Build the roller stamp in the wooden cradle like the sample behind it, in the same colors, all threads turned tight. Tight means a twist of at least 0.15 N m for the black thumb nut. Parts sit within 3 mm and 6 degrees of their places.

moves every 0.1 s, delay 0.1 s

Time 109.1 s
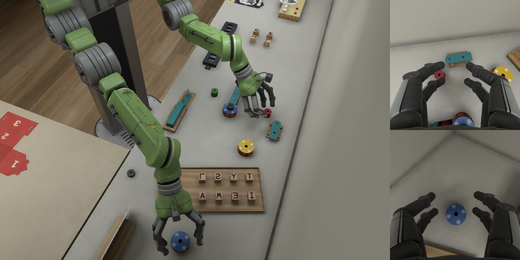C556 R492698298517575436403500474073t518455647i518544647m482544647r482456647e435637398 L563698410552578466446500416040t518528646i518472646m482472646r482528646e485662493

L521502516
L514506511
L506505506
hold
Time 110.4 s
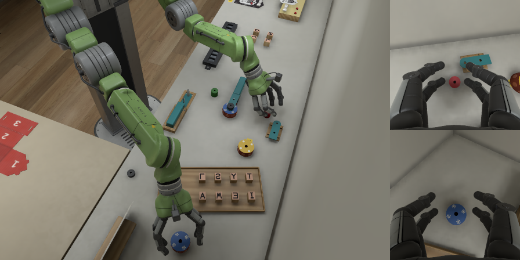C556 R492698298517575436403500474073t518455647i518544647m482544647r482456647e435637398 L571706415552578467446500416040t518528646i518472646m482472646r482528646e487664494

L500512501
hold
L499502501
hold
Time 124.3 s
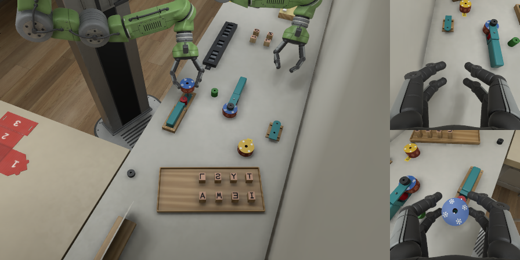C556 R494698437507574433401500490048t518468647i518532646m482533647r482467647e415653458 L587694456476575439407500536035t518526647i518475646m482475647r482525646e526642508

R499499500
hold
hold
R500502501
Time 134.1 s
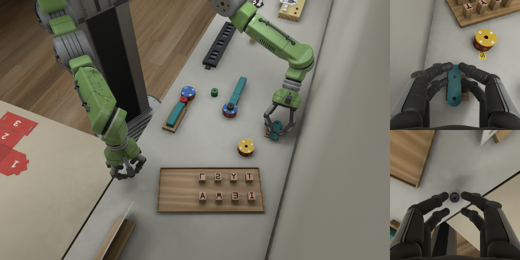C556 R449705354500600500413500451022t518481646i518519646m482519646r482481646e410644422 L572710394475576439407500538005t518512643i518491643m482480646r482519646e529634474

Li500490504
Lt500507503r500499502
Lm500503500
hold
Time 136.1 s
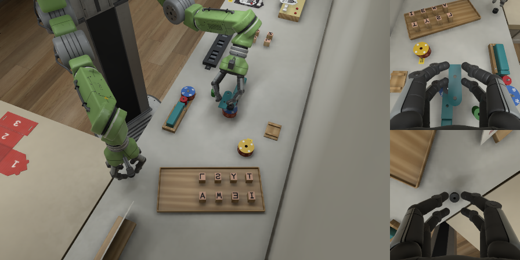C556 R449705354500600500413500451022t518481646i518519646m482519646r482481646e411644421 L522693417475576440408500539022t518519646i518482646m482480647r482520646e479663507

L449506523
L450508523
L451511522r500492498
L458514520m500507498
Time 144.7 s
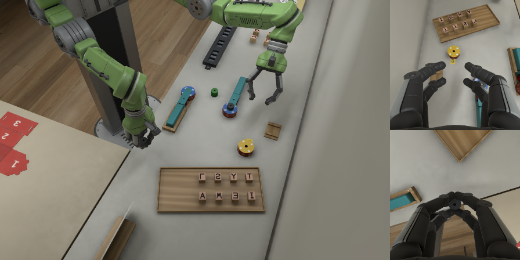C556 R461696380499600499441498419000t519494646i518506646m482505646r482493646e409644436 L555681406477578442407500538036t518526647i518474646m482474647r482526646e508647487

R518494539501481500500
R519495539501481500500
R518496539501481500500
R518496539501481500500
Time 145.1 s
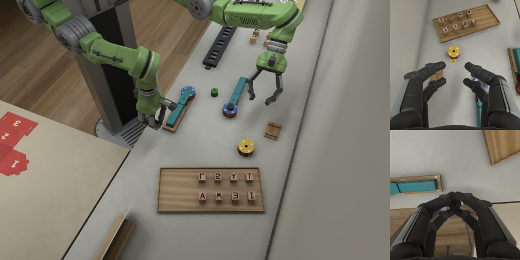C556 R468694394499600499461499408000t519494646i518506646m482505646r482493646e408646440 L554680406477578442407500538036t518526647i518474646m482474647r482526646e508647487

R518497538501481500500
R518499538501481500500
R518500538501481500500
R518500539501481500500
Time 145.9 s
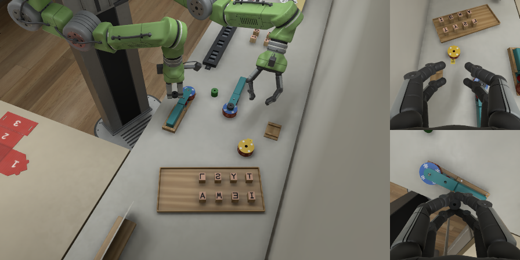C556 R484695425498600499514499401000t519494646i518506646m482505646r482493646e411646446 L555681406477578442407500537036t518526647i518474646m482474647r482526646e508647487

R512512527501487500500
R508512518500491499500
R503508508
R500502503
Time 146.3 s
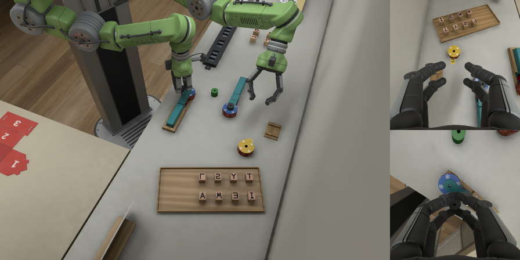C556 R489699435499600499531499405000t519494646i518506646m482505646r482493646e414648448 L555681406477578442407500537036t518526647i518474646m482474647r482526646e508647487

R499500500501500500500
hold
hold
hold
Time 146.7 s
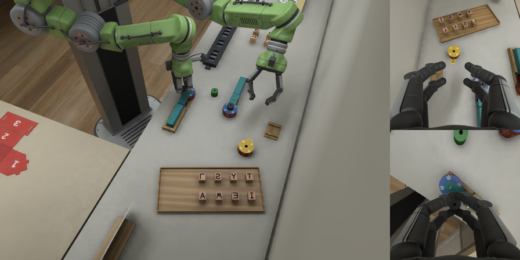C556 R489700435499600500532500405000t519494646i518506646m482505646r482493646e414649448 L555681406477578442407500537036t518526647i518474646m482474647r482526646e508647487

hold
R498499500
hold
R498499500
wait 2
R506501506
R512504511
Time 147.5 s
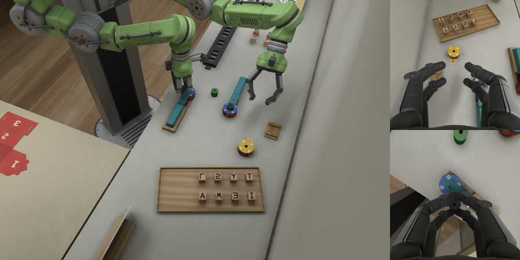C556 R489700435499600500532500405000t519494646i518506646m482505646r482493646e414649448 L555681406477578442407500537036t518526647i518474646m482474647r482526646e508647487

R513506512
R510508509
R506507505
R501505502
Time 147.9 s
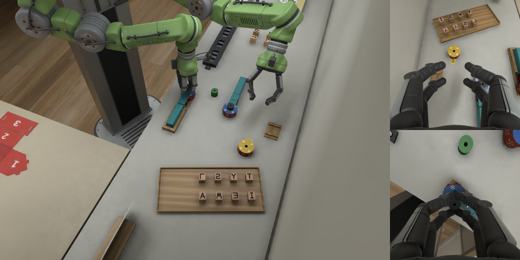C556 R494702439498600500532500405000t519494646i518506646m482505646r482493646e418650449 L555681406477578442407500537036t518526647i518474646m482474647r482526646e508647487

R499504500
R498505500
hold
R499501500
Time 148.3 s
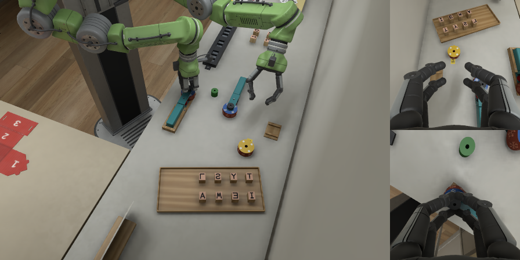C556 R494704440499600500532500405000t519494646i518506646m482505646r482493646e419651449 L555681406477578442407500537036t518526647i518474646m482474647r482526646e508647487

hold
hold
R499500501500525500500
R499500501500550500500t500516492i500477487m500478487r500522488
R499500501500563499500t500523486i500468478m500468478r500531479
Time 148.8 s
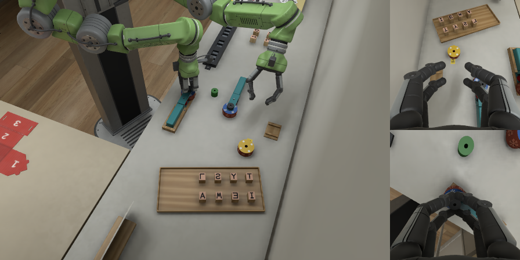C556 R494705440499600500521500402000t519494646i518506646m482505646r482494646e419651449 L555681406477578442407500537036t518526647i518474646m482474647r482526646e508647487

R499500500499563500500t500526484i500464474m500464474r500535475
R499500500500563500500t500528481i500461470m500461470r500538471
R499500501500564500500t500529480i500459468m500460468r500539470
R499499501500564500500
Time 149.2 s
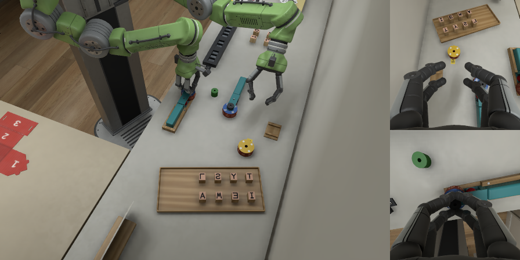C556 R494705440499600501437500422000t519496646i518505646m482504646r482495645e419656449 L555681406477578442407500537036t518526647i518474646m482474647r482526646e508647487

R499499500500564500500
R499500500500564500500
R499500501499564500500
R498499501499563500500
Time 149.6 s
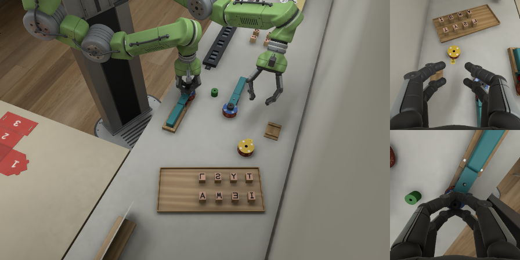C556 R494705440500600501400500501000t519496646i518505646m482504646r482495645e420661448 L555681406477578442407500537036t518526647i518474646m482474647r482526646e508647487

R499499501500563500500
R499500500500564500500
R499500500500564500500
R499500500500563499500e502505500
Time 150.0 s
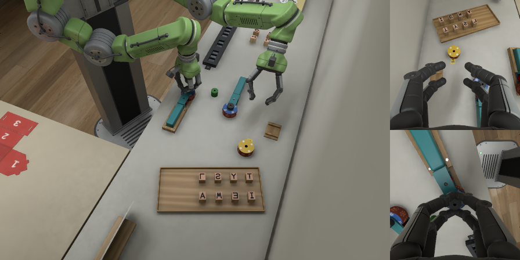C556 R494705440501600500448500586000t519496646i518505646m482504646r482495645e421666448 L555681406477578442407500537036t518526647i518474646m482474647r482526646e508647487

R499500500500563500500e501501500
R499499501500564500500e502499500
R499500501500564500500e502499500
R499500500500563500500e501498500
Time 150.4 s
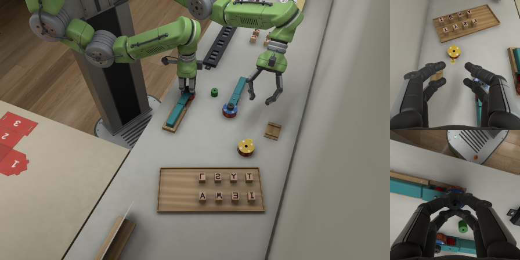C556 R494705440501600499535500594000t519496646i518505646m482504646r482495645e421666449 L555681406477578442407500537036t518526647i518474646m482474647r482526646e508646487

R498500500500563500500e502499500
R498499500500564500500e502500500
R499499501500564499500e502500500
R499500500499564499500e501497500 Le501500499
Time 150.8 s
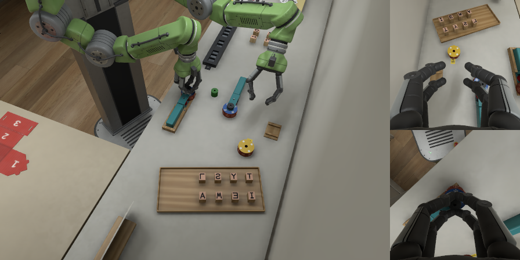C556 R494705440500600499595501532000t519496646i518505646m482504646r482495645e421666449 L555681406477578442407500537036t518526647i518474646m482474647r482526646e508646487

R499500500499564500500e502498500
R499499501500564500500m500462469e503501499
R499500500500559499500m500461469
R499500500500539499500
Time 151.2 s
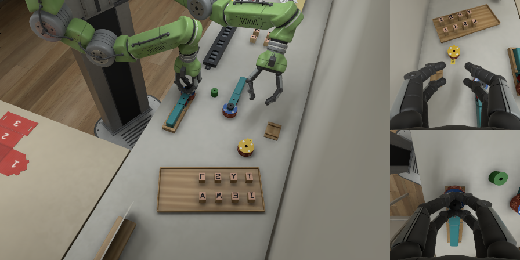C556 R494705440499600499584500446000t519496646i518505646m482504645r482496645e422667448 L555681406477578442407500538036t518526647i518474646m482474647r482526646e508647487

hold
R499499501500503500500r500537471
Rt499524485i500465476m500467477r500531478
Rt499520488i500469481m500471481r500527483
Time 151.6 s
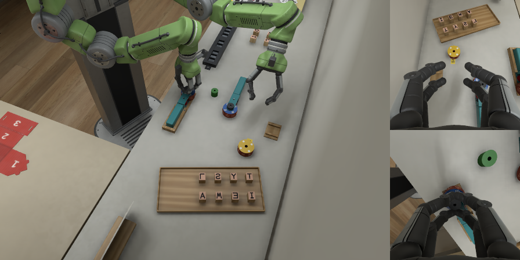C556 R494705440499600499569500427000t519496646i518505646m482504645r482496645e422667448 L555681406477578442407500538036t518526647i518474646m482474647r482526646e508647487

Ri500470481
Rt500513492i500478487m500480487r500518489
Rt500499498i500496496m500497497r500502498
Rt500490500i500509500m500510500r500489501
Rt500490501i500511501m500512501r500488502
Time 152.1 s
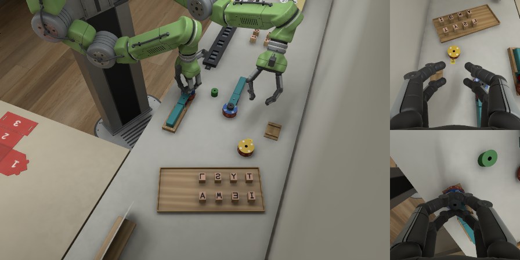C556 R494705440499600499569500427000t519492645i518506645m482505645r482495644e422667448 L555681406477578442407500537036t518526647i518474646m482474647r482526646e508647487

Rm500512502r500487503
Ri500508502m500509502r500493502
Ri500503501m500503501r500498501
R499500500500496500500
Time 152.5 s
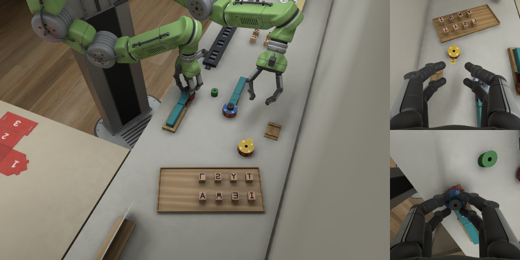C556 R494705440499600499569500427017t519484646i518517647m482518647r482483647e422667449 L555681406477578442407500537036t518526647i518474646m482474647r482526646e508647487

R499499500500476500500i500499500m500499500
R498498500500453500500
R498497500500441500500
R498497500500438500500m500499500
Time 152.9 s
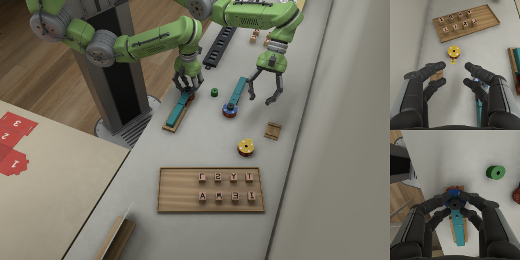C556 R494705440499600499593500463016t519484646i518516647m482517647r482484647e421666449 L555681406477578442407500538036t518526647i518474646m482474647r482526646e508647487

R499498500500438500500
R499499500500438500500
R499500500500439500500
R499499500500438500500
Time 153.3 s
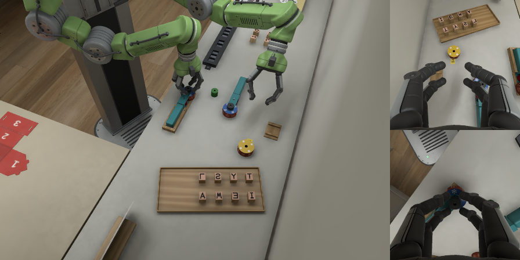C556 R494704440501600499582500557016t519484646i518516647m482516647r482484647e420662449 L555681406477578442407500538036t518526647i518474646m482474647r482526646e508647487

R498499500500438500500
R499499500500438500500
R499500500500438500500
R499500500500438500500
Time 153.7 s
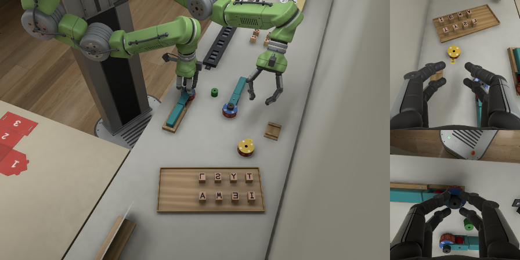C556 R494704440501600500508500600016t519484646i518516647m482516647r482484647e419658449 L555681406477578442407500538036t518526647i518474646m482474647r482526646e508647487

R498499501500438500500
R499499500500438500500
R499500500500439500500
R499499500500438500500
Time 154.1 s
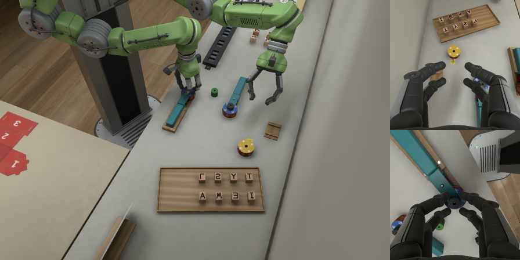C556 R494704440501600501437500578016t519484646i518516647m482516647r482484647e418655449 L555681406477578442407500538036t518526647i518474646m482474647r482526646e508647487

R498499500500438500500
R498499500500438500500
R499500501500438500500
R499499500500438499500e501496500
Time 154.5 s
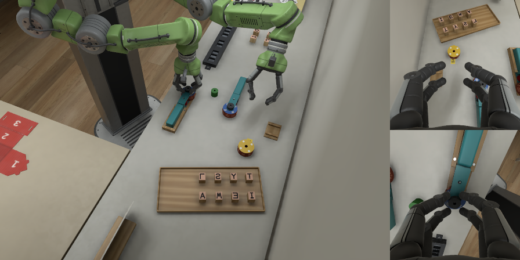C556 R494704440500600501401500490016t519484646i518516647m482516647r482484647e418650449 L555681406477578442407500537036t518526647i518474646m482474647r482526646e508647487

R499500500500438500500
R499499500500438500500e502502500 Le501499499
R499499501500438500500
R499499500500438500500e501501500 Le501498499
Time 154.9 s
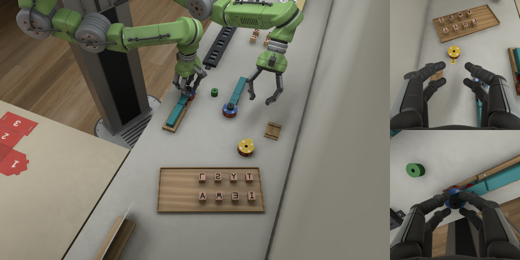C556 R494704440499600500435500424016t519484646i518516647m482516647r482484647e418650449 L555681406477578442407500537036t518526647i518474646m482474647r482526646e508647487

R499499500500438500500e501501500 Le501497499
R499500500500442500500
R499500500500463500500
R498500500500485500500
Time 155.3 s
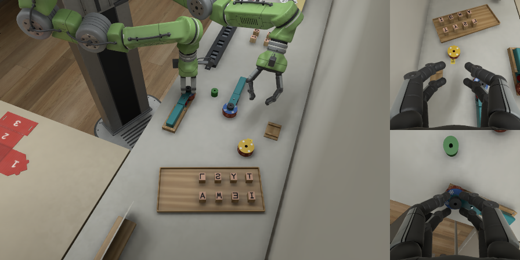C556 R494704440499600499512500401016t519484646i518516647m482516647r482484647e418650449 L555681406477578442407500537036t518526647i518474646m482474647r482526646e508646487

hold
hold
Rt500502500i500497500m500497500r500504500
Rt500504499i500493498m500493498r500507498
Rt500514495i500479491m500480491r500521491
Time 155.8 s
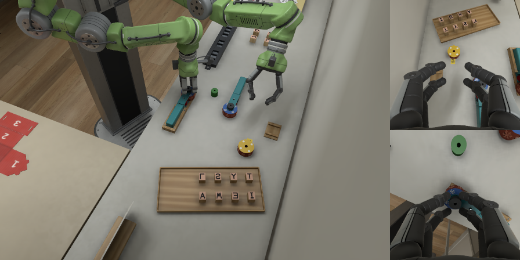C556 R494704440499600499518500402013t519485646i518515647m482515647r482486647e418649449 L555681406477578442407500537036t518526647i518474646m482474647r482526646e508646487

R499500500t500502499i500495498m500496498r500505498
Rt500507497i500488495m500489495r500512495
Rt500508496i500487494m500487494r500514493
Rt500518491i500476486m500475486r500526485
Rt500512495i500483491m500481491r500519490
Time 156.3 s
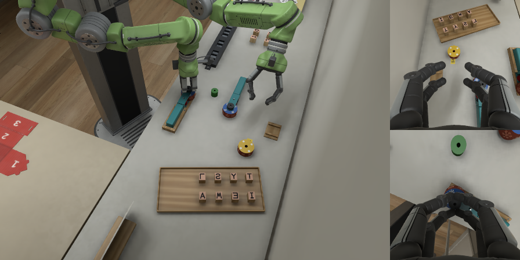C556 R494704440499600499517500402000t519493644i518504643m482505643r482495644e418649449 L555681406477578442407500537036t518526647i518474646m482474647r482526646e508646487

R499500501t500496503i500505504m500505504r500496503
Rt500499503i500502504m500501503r500499503
Rt500501502i500501503r500500502
Rt500504500i500499501m500496501r500503501
R499501500500504500500t499508496i500490495m500489495r500511495
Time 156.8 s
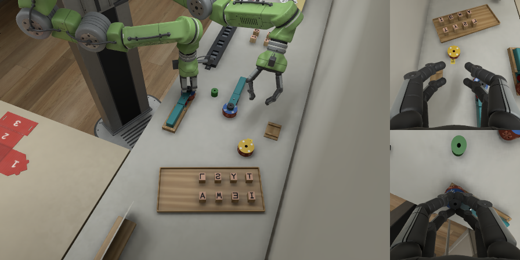C556 R494704440499600499517500402000t519492647i518506647m482507647r482493647e418649449 L555681406477578442407500537036t518526647i518474646m482474647r482526646e508646487

R499501500500524500500t499520489i500473484m500472484r500527484
R499500500500546500500t500530481i500460470m500460469r500540470
R499500500500559500500t500530480i500459468m500459468r500541468
R499500500500562499500
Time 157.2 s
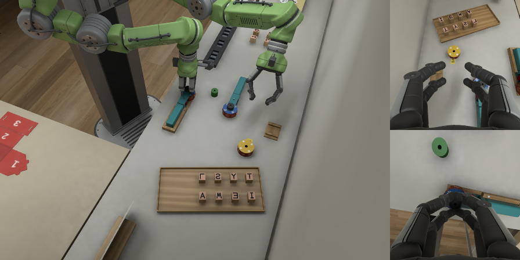C556 R494704440499600500465500406000t519494646i518503645m482505646r482496645e419652449 L555681406477578442407500537036t518526647i518474646m482474647r482526646e508646487

R499500500500562499500r500539469
R499499500500563500500
R499500500500563500500
R499500500500563500500
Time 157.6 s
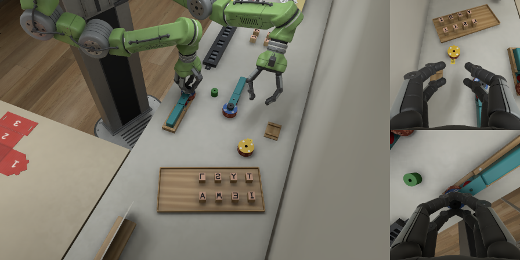C556 R494705440500600501405500468000t519494646i518503645m482505646r482496645e419657448 L555681406477578442407500537036t518526647i518474646m482474647r482526646e508646487

R499500501500562500500
R499500501500562500500
R498500501500562500500
R499500501500562500500
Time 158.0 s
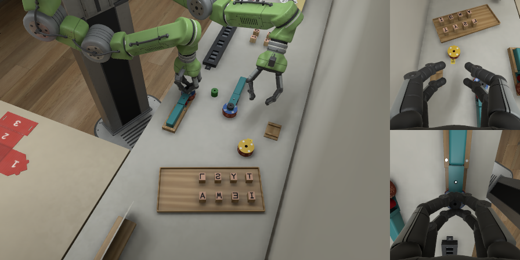C556 R494705440501600501410500543000t519494646i518503645m482505646r482496645e419661448 L555681406477578442407500537036t518526647i518474646m482474647r482526646e508646487

R499500500500562500500
R499499500499562500500
R499500500500562500500
R499500501500562500500e502503500
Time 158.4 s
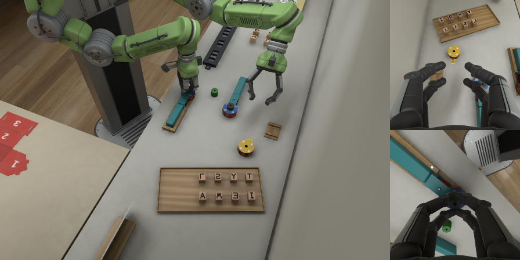C556 R494705440501600500486500599000t519494646i518503645m482505646r482496645e420666449 L555681406477578442407500537036t518526647i518474646m482474647r482526646e508646487

R499500500500562500500
R499500500500562500500e502499500
R499500501500563500500e502498500 Le501503499
R499500501500563500500e501497500
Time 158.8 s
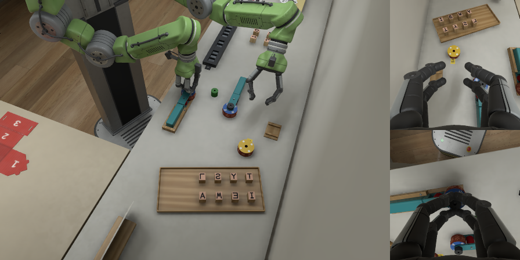C556 R494705440500600499568501574000t519494646i518503645m482505646r482496645e421666449 L555680406477578442407500538036t518526647i518474646m482474647r482526646e508646487

R499500500500563499500e502500500
R499499500500562499500e502500500
R499500500500562500500e502499500
R499500501500562500500e502498499
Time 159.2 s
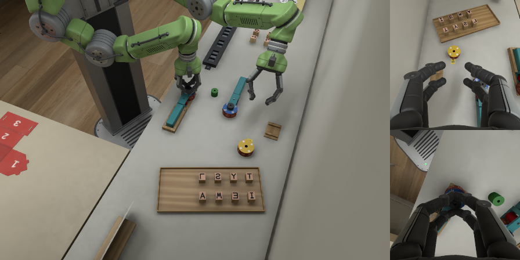C556 R494705440500600499600500495000t519494646i518503645m482505646r482496645e421665449 L555680406477578442407500537036t518526647i518474646m482474647r482526646e508647487

R499500501500562500500
R498500500500559499500
R499500500500538499500
R499499501500516500500
